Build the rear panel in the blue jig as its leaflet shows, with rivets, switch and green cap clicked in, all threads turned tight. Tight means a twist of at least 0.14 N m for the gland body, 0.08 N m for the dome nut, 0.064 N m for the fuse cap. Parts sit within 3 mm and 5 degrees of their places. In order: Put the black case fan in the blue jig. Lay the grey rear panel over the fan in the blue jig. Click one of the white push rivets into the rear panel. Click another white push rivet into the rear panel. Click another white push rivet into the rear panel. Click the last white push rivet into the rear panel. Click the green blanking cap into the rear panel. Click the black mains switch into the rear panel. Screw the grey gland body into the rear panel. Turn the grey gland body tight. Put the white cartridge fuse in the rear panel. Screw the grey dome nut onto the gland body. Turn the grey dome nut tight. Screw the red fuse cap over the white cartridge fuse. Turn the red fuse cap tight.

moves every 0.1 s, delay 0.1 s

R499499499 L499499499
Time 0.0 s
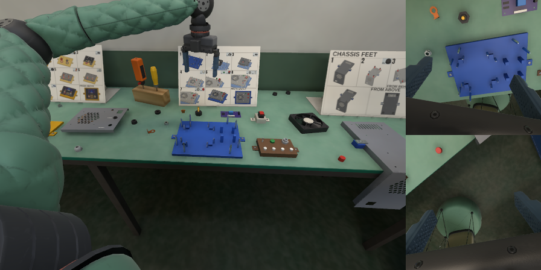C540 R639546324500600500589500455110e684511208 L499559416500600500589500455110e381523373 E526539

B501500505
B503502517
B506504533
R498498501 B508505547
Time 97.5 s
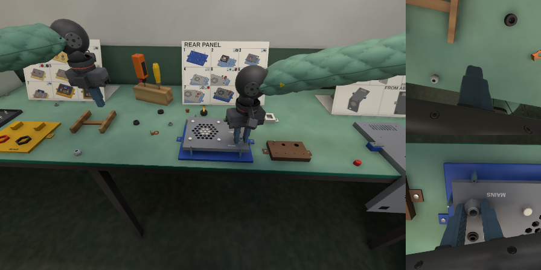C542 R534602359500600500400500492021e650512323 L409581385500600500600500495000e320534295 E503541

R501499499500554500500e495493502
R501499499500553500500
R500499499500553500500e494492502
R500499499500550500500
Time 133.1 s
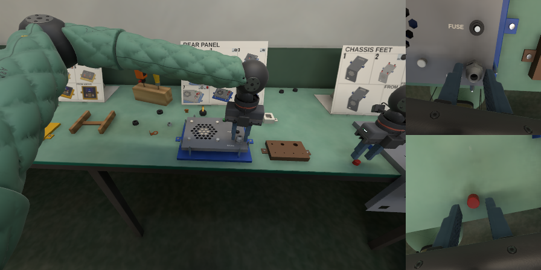C542 R633608344500600500600500494034e695551234 L532599359500600500599500485030e408524364 E503541

hold
hold
L499499499500501499470
hold
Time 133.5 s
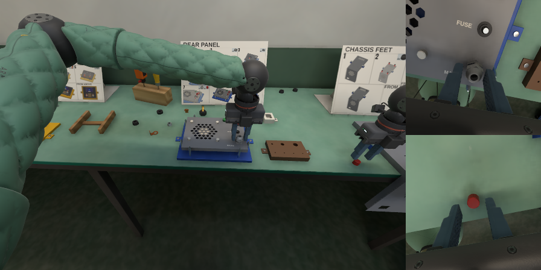C542 R633608344500600500600500494034e695551234 L532599359500600500600500495030e408524364 E503541

hold
hold
L499499499500503500500e505500501
L499499499501521500500e504502501
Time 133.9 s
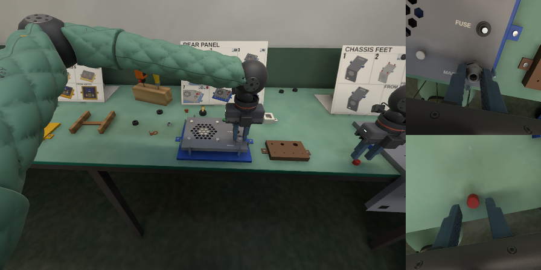C542 R633608344500600500600500494034e695551234 L532599359500600500600500494021e407524364 E503541

L499499499501540500500
L499499499500549500500
L499499499500551500500e502512503
L499499499500551500500
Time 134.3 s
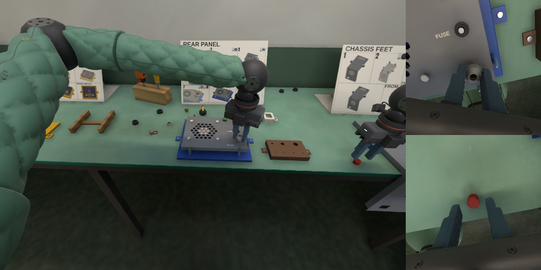C542 R633608344500600500600500494034e695551234 L532599359500600500580500440021e407526365 E503541

L499499499500551500500
L499499499500551500500e502512503
L499499499500550500500
L499499499500551500500e502511503
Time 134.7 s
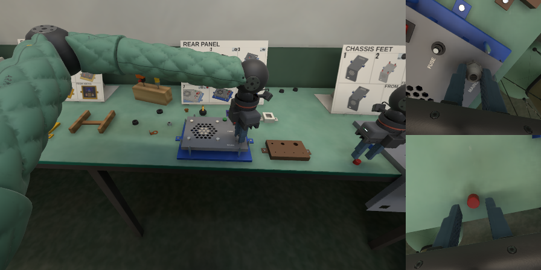C542 R633608344500600500600500494034e695551234 L532599359500600500517500401021e407529365 E503541

L499499498500551500500
L499499498500551500500e502509502
L499499498500551500500
L499499498500552500500e502510502
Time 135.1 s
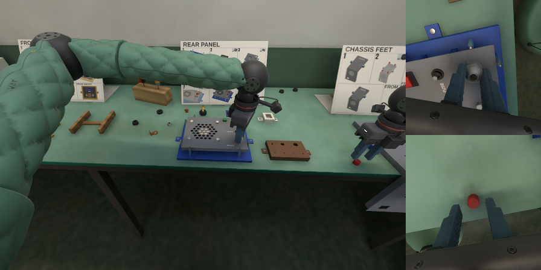C542 R633608344500600500600500494034e695551234 L532599359500600500444500417021e407533366 E503541

L499499498499551500500
L499499498499551500500e502509502
L499499498500550500500
L499499498500551500500
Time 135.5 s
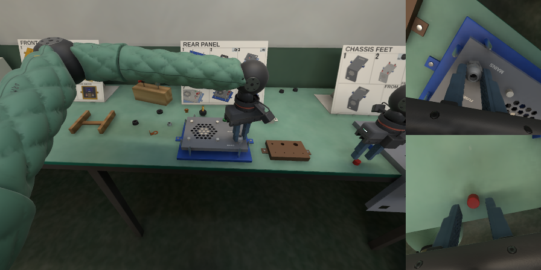C542 R633608344500600500600500494034e695551234 L532599359500600500401500488021e406536366 E503541

L499499498499552500500e502510502
L499499498499551500500
L499499498500550500500e503506501
L498499498500550500500
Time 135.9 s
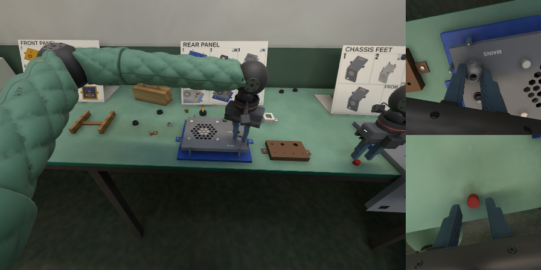C542 R633608344500600500600500494034e695551234 L532600359500600500415500552021e406539366 E503541

L498499498499548500500
L498499498499530500500
L498499498500511500500
hold
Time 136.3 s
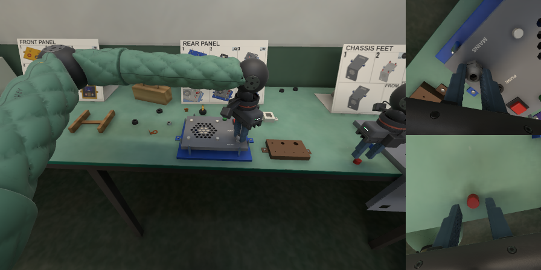C542 R633607344500600500600500494034e695551234 L532598359500600500454500589021e406540366 E503541

hold
L499499499500500500500
hold
hold
hold
L499499499500500500500
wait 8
L499499499500500500510
L499499499500500500509
hold
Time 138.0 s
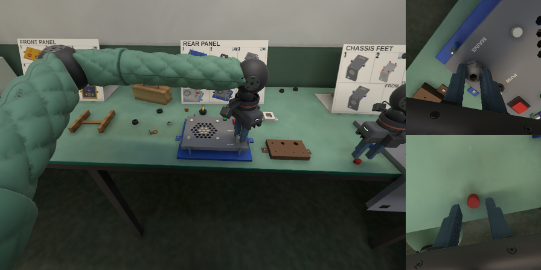C542 R633607344500600500600500494034e695551234 L532598359500600500456500590021e406540367 E503541

hold
L499498499500490500500
L499498499500471500500
L499498499500456500500e503499501
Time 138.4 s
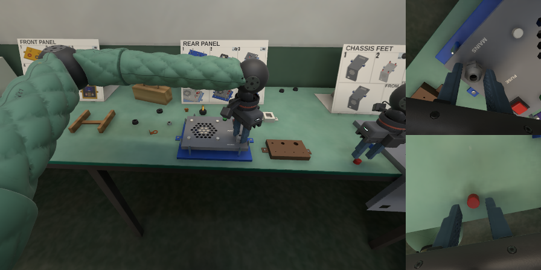C542 R633607344500600500600500494034e695551234 L532599359500600500451500587031e406540367 E503541

L499499499500449500500e503495500
L499499499500447500500
L499499499500446500500
L499497499500447500500e503496501
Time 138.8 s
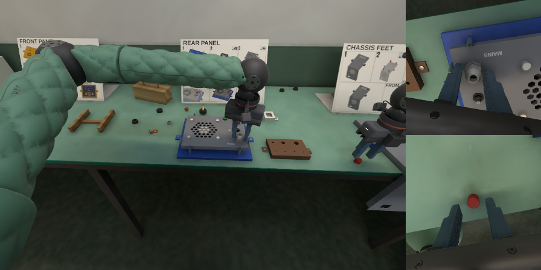C542 R633606344500600500600500494034e695551234 L532598359500600500403500523030e406537366 E503541

L498499498500447500500e503495501
L499499499500445500500e503493500
L499499499500445500500
L499498499500446500500
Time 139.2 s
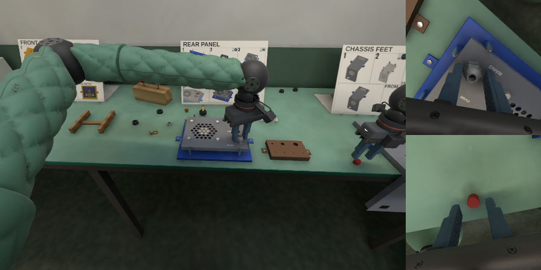C542 R633607344500600500600500494034e695551234 L532599359500600500411500454030e407535366 E503541

L499498500500446500500e503493500
L499499499500446500500
L499498499500446500500
L499499499500446499500e503495500
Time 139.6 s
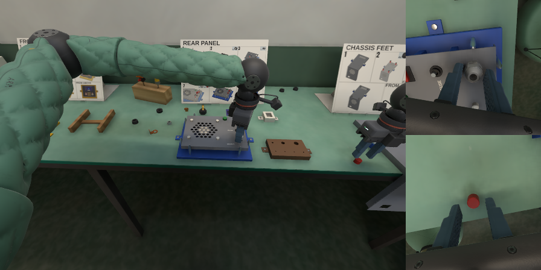C542 R633606344500600500600500494034e695551234 L532598359500600500482500402030e407531366 E503541

L499499499500447500500
L499498499500446500500
L500499499500447500500e504494500
L499498499500445500500
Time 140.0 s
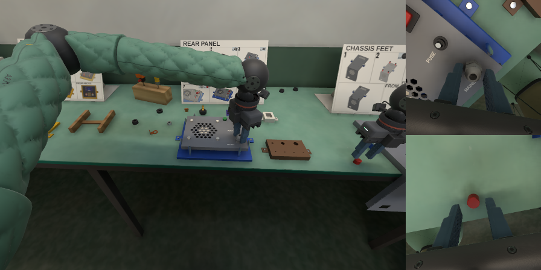C542 R633607344500600500600500494034e695551234 L532599359500600500548500412030e407529365 E503541

L499498499500446500500
L499499499500446500500e504493500
L499499499500447500500
L499498499500447500500e505491499
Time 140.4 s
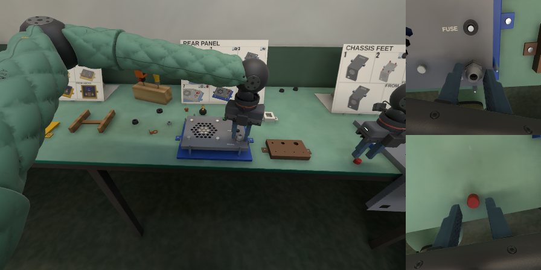C542 R633607344500600500600500494034e695551234 L532599359500600500597500475030e408524364 E503541

L499499499500446500500
L500498500501446500500
L499498499501447500500e506490499
L499499499500453500500
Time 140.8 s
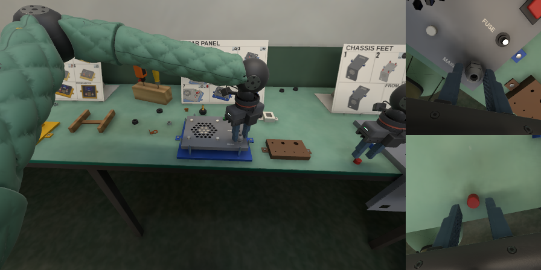C542 R633607344500600500600500494034e695551234 L532598359499600500585500552030e408519363 E503541

L499498499500473499500
hold
L499499499500499500500
L499499499500500500470
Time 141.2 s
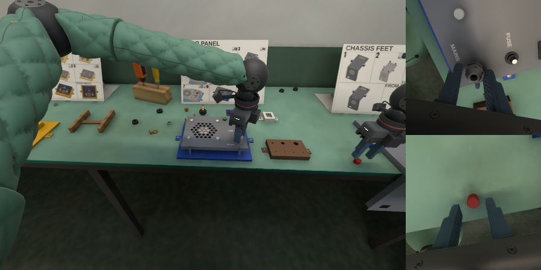C542 R633607344500600500600500494034e695551234 L532598359500600500555500584030e408517363 E503541

hold
hold
hold
hold
hold
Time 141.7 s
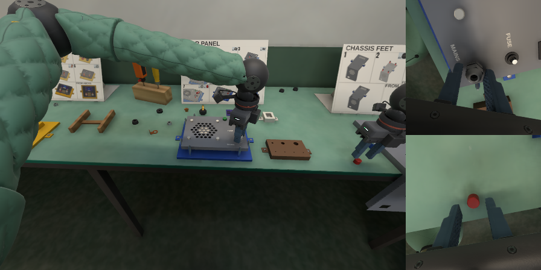C542 R633607344500600500600500494034e695551234 L532598359500600500555500584030e408517363 E503541

hold
hold
L499499498500501500500
L499499498500516500500e504504502
L499499498500537500500
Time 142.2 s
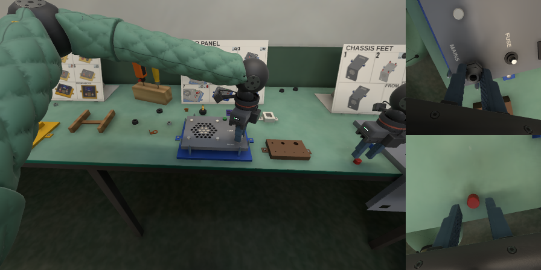C542 R633607344500600500600500494034e695551234 L532598359500600500555500584021e409517363 E503541

L499499498500550500500
L499499498500553500500e501514504
L499499498500555500500
L499499498500554500500
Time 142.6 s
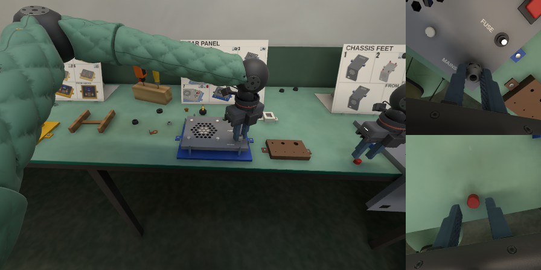C542 R633607344500600500600500494034e695551234 L532598359500600500594500533021e408520363 E503541

L499499498500554500500e501515504
L499499498500554500500
L499499498500554500500e502513503
L499499498500555500500
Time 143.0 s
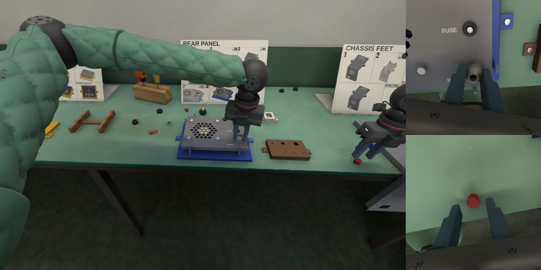C542 R633607344500600500600500494034e695551234 L532599359500600501590500455021e407526365 E503541

L498499498500555500500e502514503
L498499498499555500500
L498499498499554500500e502510502
L498499498500554500500
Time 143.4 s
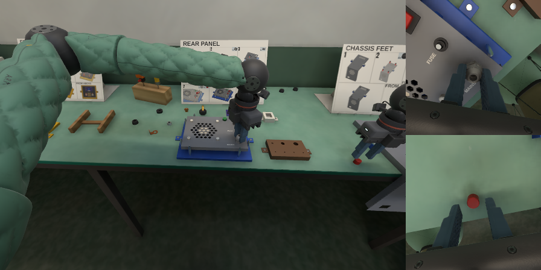C542 R633607344500600500600500494034e695551234 L532599359500600500530500405021e407530365 E503541

L498499498500554500500
L498499498500554500500e503513503
L498499499500554500500
L498499499500554500500e504510502
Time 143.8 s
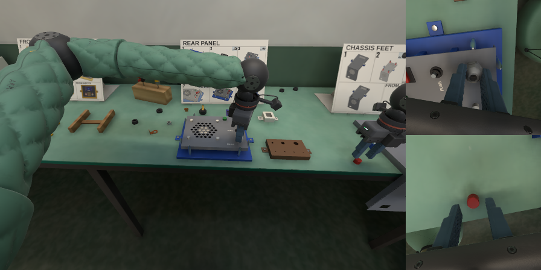C542 R633607344500600500600500494034e695551234 L532599359500600500444501417021e406535366 E503541

L498499499500555500500
L499499499500555500500e504509502
L499499499500554500500
L499499499500553500500
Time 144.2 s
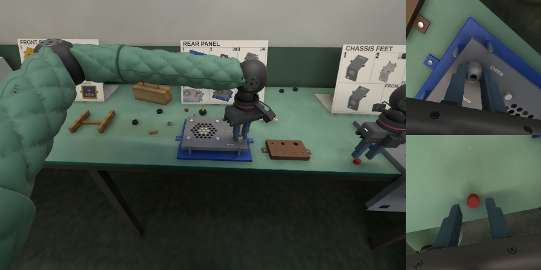C542 R633608344500600500600500494034e695551234 L532599359500600500401500484021e406538366 E503541

L499499499500554500500e503507501
L499499499500554500500
L499499499500547500500
L499499499500537500500
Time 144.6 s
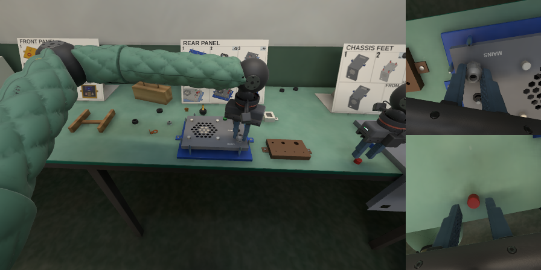C542 R633606344500600500600500494034e695551234 L532598359500600500414500551021e406538366 E503541

L499499499500527500500e503505502
L499499499500521500500
L499499499500516500500
L499499499500512500500
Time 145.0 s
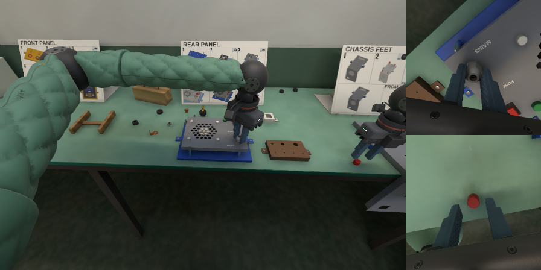C542 R633608344500600500600500494034e695551234 L532600359500600500445500583021e406542367 E503541

L499499499500507500500
hold
hold
R499505499
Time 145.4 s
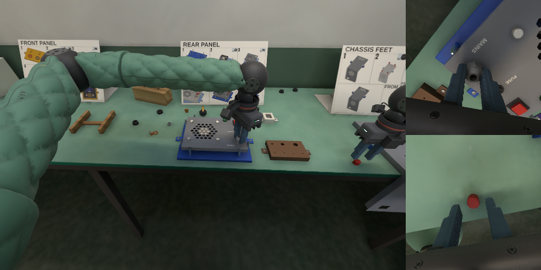C542 R633608344500600500600500494034e695551234 L532600359500600500455500589021e406542367 E503541

R498511499
R498513499
R498512500
R499506499
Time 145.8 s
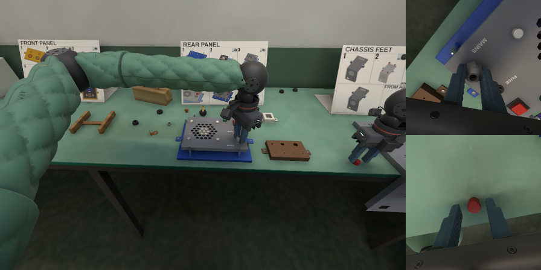C542 R633612344500600500600500494034e695551235 L532600359500600500454500589021e406542367 E503541

hold
hold
R499498500500500500466
hold
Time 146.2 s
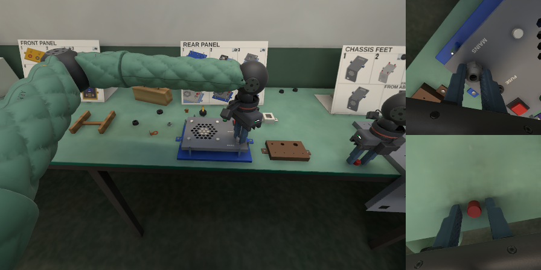C542 R633614344500600500600500494034e695552235 L532600359500600500454500589021e406542367 E503541

hold
hold
hold
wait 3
R500499498
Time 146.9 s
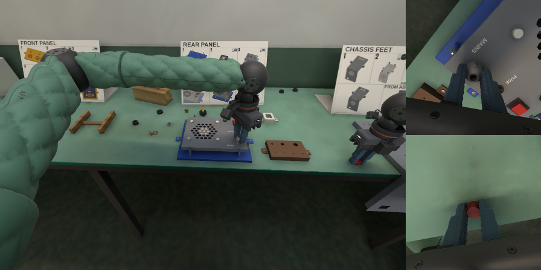C542 R633614345500600500600500494018e695552235 L532600359500600500454500589021e406542367 E503541

hold
hold
hold
R499495499 L499499499500500500510
R499489499 L499499499500500500509
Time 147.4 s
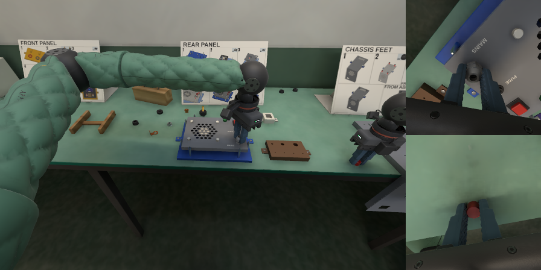C542 R633615344500600500600500494018e695552235 L532600359500600500454500589021e406542367 E503541

R497480500500499500500
R493471501500498500500
R485464503500496500500
R478462505500494499500
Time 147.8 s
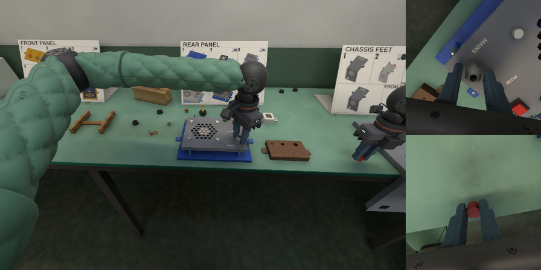C542 R632607345499600500600501496018e695551235 L532600359500600500454500589030e406542367 E503541

R467469508500491499500
R457478512500488500500e494482542 L499498499
R451488514500486500500 L499494499
R447494514500486500500 L499490499
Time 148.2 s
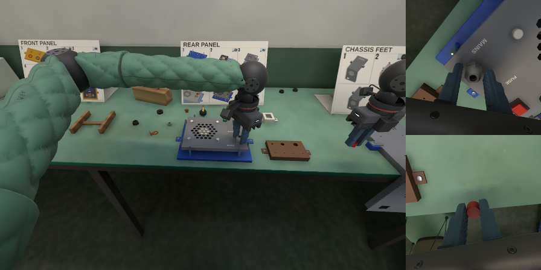C542 R618594348500600500600500509018e694545248 L532600359500600500454500589030e406542367 E503541

R446499513500485501500 L499486499
R446499514500485501500e483485554 L497484499
R446498514500485500500e480483555 L487486502500498500500
R446498514500485500500e477486555 L474489506500496500500
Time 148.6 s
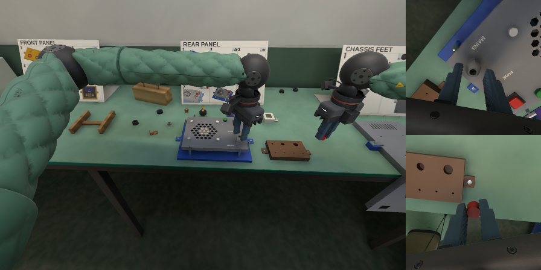C542 R596594355500600500595500531018e688538270 L532595359500600500454500589030e406540366 E503541

R445498514500485500500e474488555 L459490510500494500500
R447498514501485501500e471490552 L450489513500493500500
R447499514501485501500 L446489514500492500500
R447499514500485500500 L447488514500491500500e453501479
